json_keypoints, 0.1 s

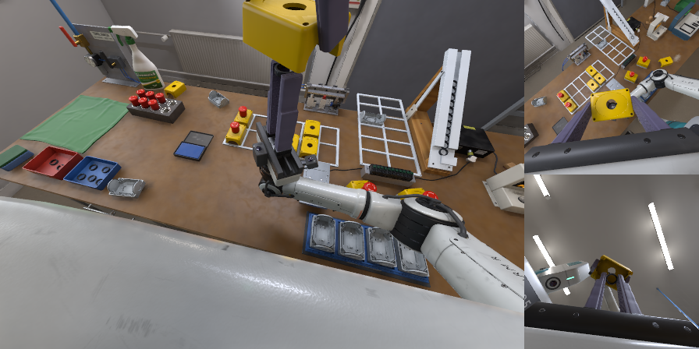R 361 35 428, 0 0 100, 87 50 0, 25. L 360 35 490, 36 -30 -88, -63 -77 0, 89. Base. Head 13 57. Camera 138 15 547, 53 12 -84, 22 -98 0
{"right": {"points": [360.3, 35.0, 307.9, 341.1, 23.5, 427.9, 380.2, 46.0, 427.9]}, "left": {"points": [315.9, 71.4, 595.3, 325.1, -6.8, 489.7, 394.1, 77.4, 489.4]}, "base": [0.0, 0.0, 0.000], "head": [0.218, 1.000]}

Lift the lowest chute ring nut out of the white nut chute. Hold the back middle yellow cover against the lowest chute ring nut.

{"right": {"points": [360.3, 35.0, 307.9, 345.4, 25.9, 427.9, 375.9, 43.5, 427.9]}, "left": {"points": [315.9, 71.4, 595.5, 327.7, -3.6, 489.8, 391.5, 74.2, 489.6]}}
